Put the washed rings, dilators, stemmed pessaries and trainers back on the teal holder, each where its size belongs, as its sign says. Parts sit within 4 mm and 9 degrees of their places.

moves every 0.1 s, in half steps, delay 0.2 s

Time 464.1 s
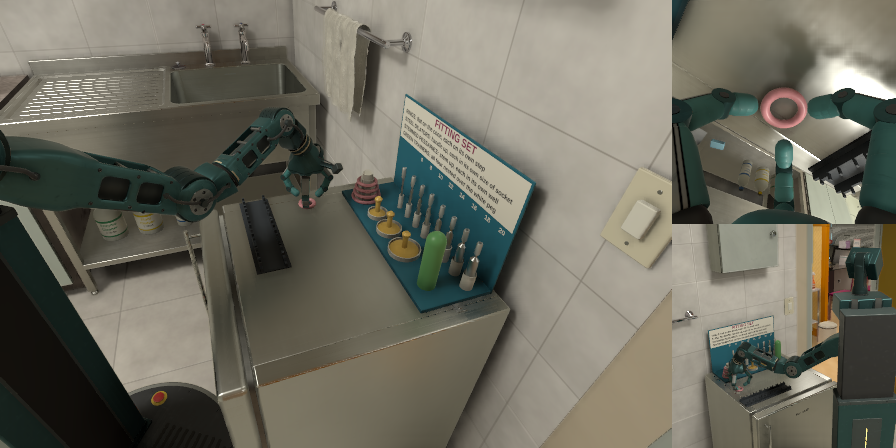C538 R482642462499600499415499448050t500466639i529516638m472516638e429598401

R500516500
R500516500
R500514500
hold
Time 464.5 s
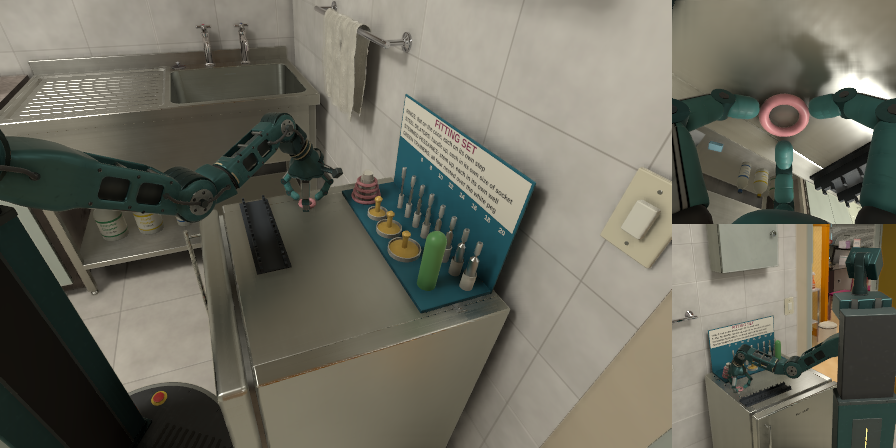C538 R482645462499600499415499448050t500467638i529517638m471517638e429598401

Rt500500501
R499502498
hold
Rt500502499i498499499m502499499
R500504500t500505499i496498499m504498499
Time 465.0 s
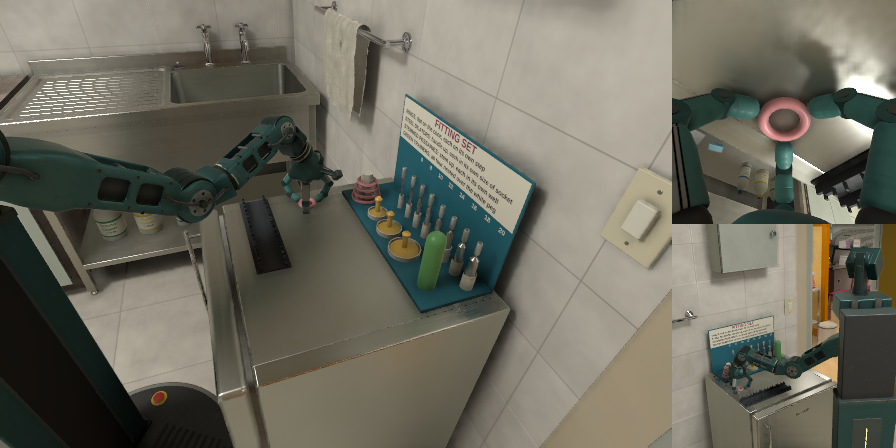C538 R482646462499600499415499448050t500467638i529517638m471517638e429599401

R500506500
Rt500499501i501500500m500500499
R500502500t500499500i498499499m501499499
R500490500t500501499i496498498m504498498
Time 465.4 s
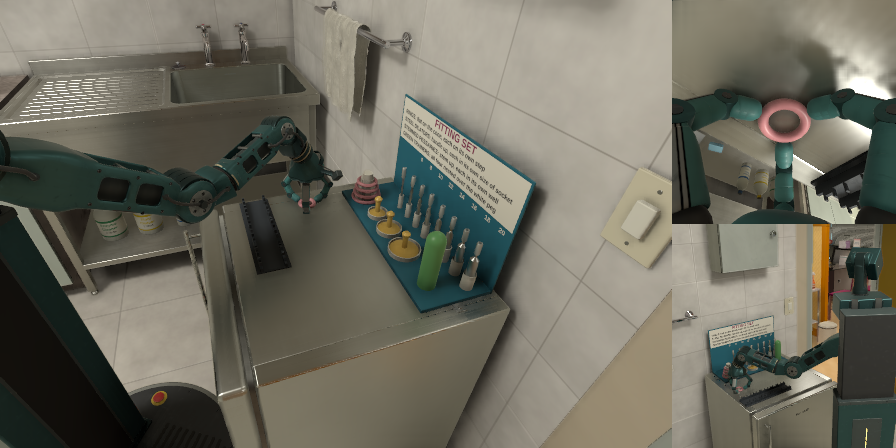C538 R482646462499600499415499448046t500470637i527516637m473516637e429599401

R504474501502500499500
R518456503503500497500t500503498i495497498m504498498
R530448503505500494500
R550440505508500491500t500503498
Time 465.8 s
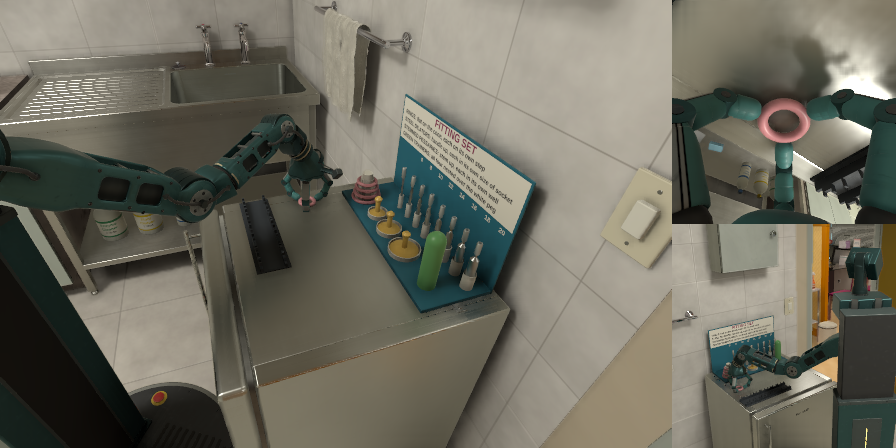C538 R483643462500600500415500448045t500469637i527516637m474515636e430598401

R566438509510500491500
R579438511511498488500
R583442512510498486500
R588448512512498486500
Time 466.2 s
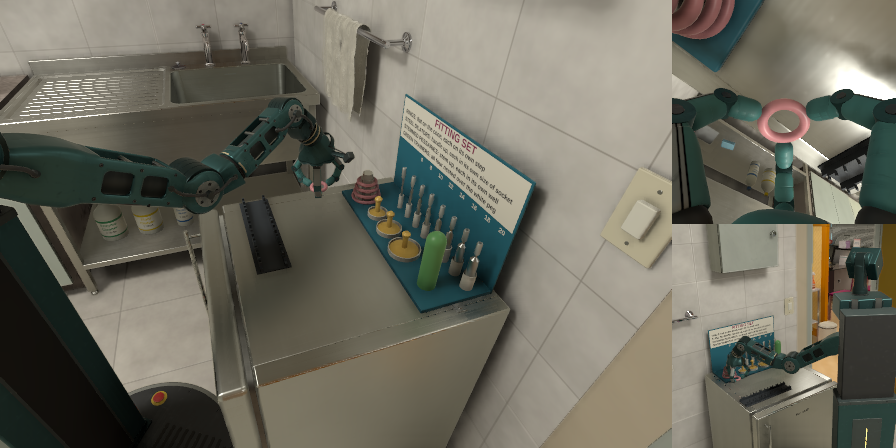C538 R496629464507600507415509448045t500469636i527515637m474515636e436590402

R588452512514498485500
R583464510512500486500
R572478509511500488500
R551498509510500491500
